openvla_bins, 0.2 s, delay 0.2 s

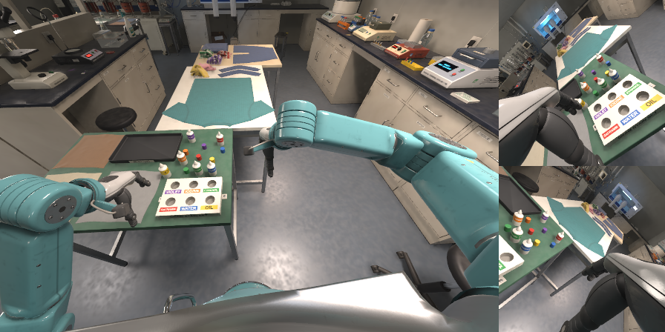R 52 -24 511, 0 64 77, -14 -76 64, 96, tips 15 -12 123, 21 106 124, 4 106 125. L -298 96 451, 0 64 77, 14 76 -64, 96, tips 15 12 123, 21 -106 124, 4 -106 125. Base. Head -8 50. Camera 1427, 0 -64 -77

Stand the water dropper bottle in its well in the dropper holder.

128 128 128 128 128 128 255 128 128 128 128 128 128 128 128 128 128 128 128 128 128 128 255 128 128 128 128 128 128 128 128 128 136 100 146 128 128
